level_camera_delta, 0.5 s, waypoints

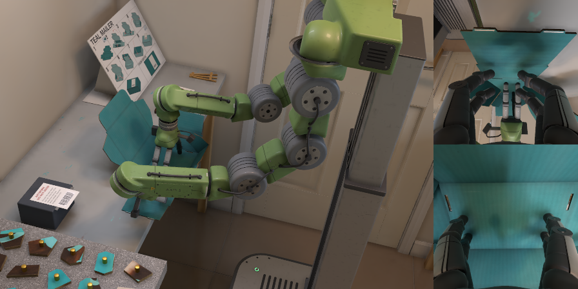R -81 1120 1355, 0 100 0, -27 0 -96, 126, tips 19 -74 147, 18 74 147, -18 74 147, -18 -73 147. L -110 1097 1186, 20 74 65, -96 0 29, 39, tips 19 28 147, 18 -27 147, -18 -27 147, -18 27 147. Base. Camera 1135, 5 61 79, 100 -7 0

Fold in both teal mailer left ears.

R478509502500498500490t499506502i500492502m500501500r500505502 L472501502500500500514t500508500i500491500m500492500r500508500 B500500500
